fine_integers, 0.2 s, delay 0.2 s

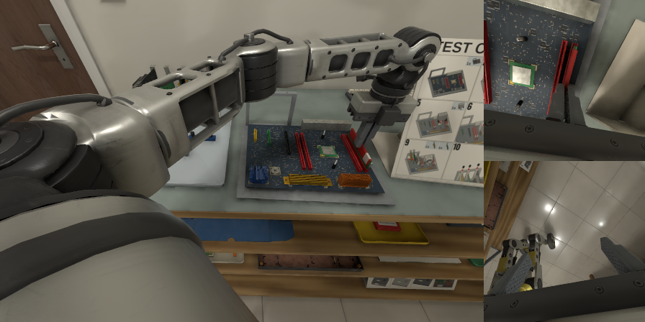R 332 -439 272, 0 0 -100, 0 -100 0, 110. L 580 135 56, 0 0 -100, 69 -73 0, 4. Base. Head 46 45. Camera 95 59 372, 49 52 -70, 72 -69 0
33241,-43889,27175,-31416,-7,-21,11000,58021,13517,5581,29154,11588,30,368,0,0,0,8090,7789

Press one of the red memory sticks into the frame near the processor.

33330,-43904,27188,-31420,-4,-3,11000,58048,13496,5882,29301,11647,-85,8,0,-4,-2,8069,7787
